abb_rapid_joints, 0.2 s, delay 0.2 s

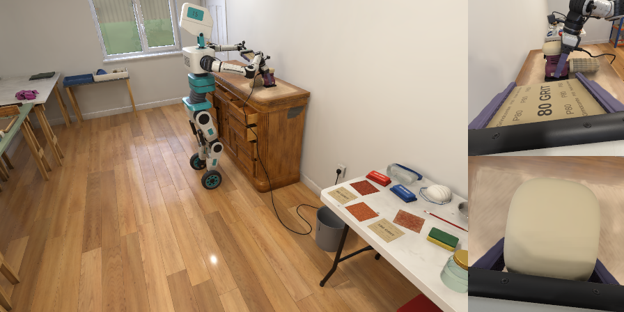R joints 75 32 -67 87 -121 90 51, 608 -177 977, 37 0 -93, -4 -100 -1, 98. L joints 90 40 -92 57 -19 67 -83, 620 112 1125, 11 -94 -31, -99 -12 0, 111. Torso joints 388. Base. Camera -663 -2269 1669, 34 79 -52, 91 -42 -4
T_ROB_R: MoveAbsJ [74.7,32.0,-66.7,87.0,-120.8,89.9,51.1], vmax, fine, tool0;
T_ROB_R: g_MoveTo 97.5;
T_ROB_L: MoveAbsJ [89.9,39.5,-91.5,56.5,-18.6,67.0,-83.5], vmax, fine, tool0;
T_ROB_L: g_MoveTo 111.3;
Set_torso [387.5];
Set_base [0.0,0.0,0.0];

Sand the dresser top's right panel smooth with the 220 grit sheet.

T_ROB_R: MoveAbsJ [74.5,28.7,-67.8,77.5,-120.8,86.8,46.0], vmax, fine, tool0;
T_ROB_R: g_MoveTo 87.8;
T_ROB_L: MoveAbsJ [89.8,38.6,-91.5,54.9,-18.5,67.7,-83.6], vmax, fine, tool0;
T_ROB_L: g_MoveTo 100.0;
Set_torso [386.5];
Set_base [0.0,0.1,0.0];
